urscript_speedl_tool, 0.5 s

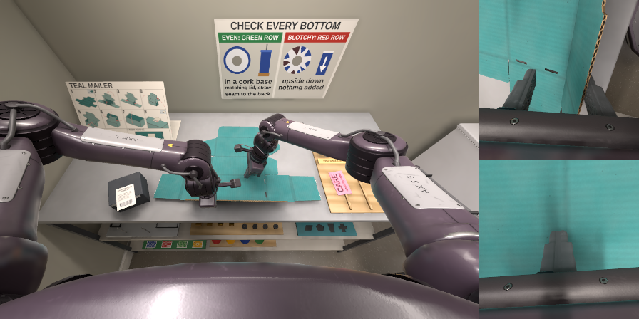R 31 687 404, -31 95 -10, -3 10 99, 0. L -98 606 280, -1 96 29, 3 29 -96, 55. Base. Head 0 54. Camera 705, 0 82 58, 100 0 0

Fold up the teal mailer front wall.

speedl(in_tool([0.000, 0.000, 0.000, 0.00, 0.00, 0.00]), a=5) # right
rq_move(255) # right
speedl(in_tool([0.002, -0.115, 0.087, -0.54, -0.01, -0.01]), a=5) # left
rq_move(129) # left
set_base([0.000, 0.000, 0.000])
set_head([0.00, 0.00])
